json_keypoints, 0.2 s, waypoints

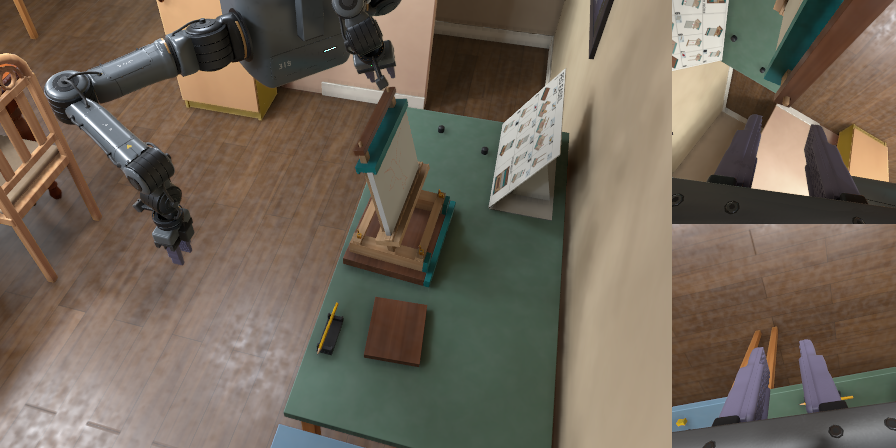R 329 -500 318, -1 0 -100, -67 74 1, 30. L 235 133 552, -30 46 -84, -52 -81 -26, 42. Base. Camera 1318 -603 1464, -58 31 -75, 50 87 -2
{"right": {"points": [329.4, -500.4, 438.4, 345.5, -518.9, 318.2, 311.8, -481.6, 318.5]}, "left": {"points": [271.5, 77.6, 651.9, 219.1, 107.5, 543.7, 251.2, 157.8, 559.7]}, "base": [0.0, 0.0, 0.000]}

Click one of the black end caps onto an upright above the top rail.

{"right": {"points": [329.4, -500.7, 438.6, 345.6, -519.2, 318.5, 312.0, -481.9, 318.7]}, "left": {"points": [271.7, 77.2, 652.0, 219.3, 107.2, 543.8, 251.4, 157.4, 559.7]}, "base": [-3.1, -6.6, 0.107]}
